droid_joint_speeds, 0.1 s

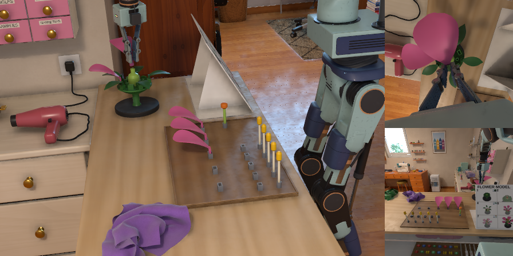R joints -12 67 -41 49 33 69 47, 718 -72 984, 6 -12 -99, -90 -44 0, 12. Torso joints 437. Base. Camera 650 1708 1527, -6 -90 -42, -99 10 -7

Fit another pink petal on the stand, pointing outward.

[0.35, 0.41, 0.02, -0.67, 0.01, 0.18, 0.20, 1.00, 0.000, 0.000, 0.000, 0.00]
